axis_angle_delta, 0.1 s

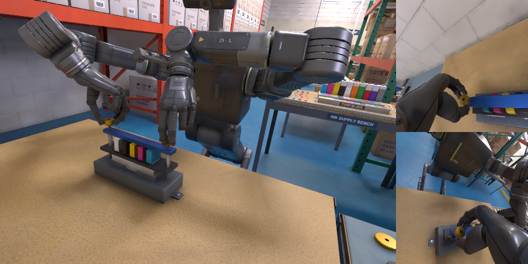R 485 -105 951, 0 2 -100, -79 61 1, 20, tips 15 29 124, 23 64 125, 6 63 125, -10 43 56, -22 42 51. L 487 85 952, 1 2 -100, -90 -44 -2, 19, tips 15 -28 124, 24 -64 125, 5 -62 125, -10 -43 56, -22 -42 51. Base. Camera 884 333 1161, -84 -38 -38, -44 89 9

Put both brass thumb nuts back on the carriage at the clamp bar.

right position: 0.1 0.1 -0.6; gripper: 0.5; thumb: 0.2 1.9 -0.6; index: -0.2 -1.3 -0.4; middle: 0.0 -0.7 -0.3; ring: 0.0 -0.1 0.0; little: 0.0 0.0 0.0
left position: -0.1 0.0 -0.6; rotation: -0.98 0.13 0.15 0.1; gripper: 0.5; thumb: 0.2 -1.8 -0.5; index: -0.2 1.0 -0.3; middle: 0.0 0.8 -0.3; ring: 0.0 0.0 0.0; little: 0.0 0.0 0.0
base: 0.0 0.0 0.0
